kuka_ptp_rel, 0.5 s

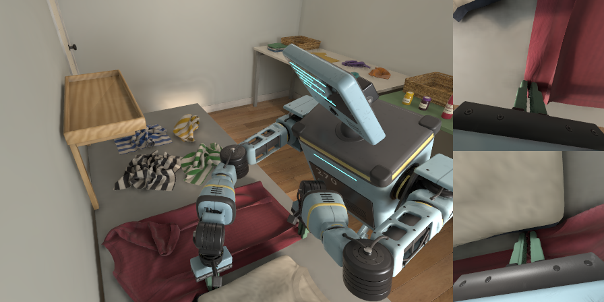R joints 112 2 -88 51 83 -82 -34, 633 -8 815, 4 6 -100, 99 -12 3, 9. L joints 118 9 -103 131 80 -81 115, 260 5 815, -1 -1 -100, -14 -99 1, 7. Torso joints 362. Base. Camera 845 396 1611, -45 -70 -56, -84 54 0

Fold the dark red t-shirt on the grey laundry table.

R: PTP_REL {A1 -0.02, A2 0.03, A3 0.06, A4 -0.23, A5 -0.26, A6 0.38, A7 -0.26}
R: GRIP(4.0)
L: PTP_REL {A1 -0.05, A2 -0.57, A3 0.15, A4 -0.36, A5 0.09, A6 -0.11, A7 0.22}
L: GRIP(2.1)
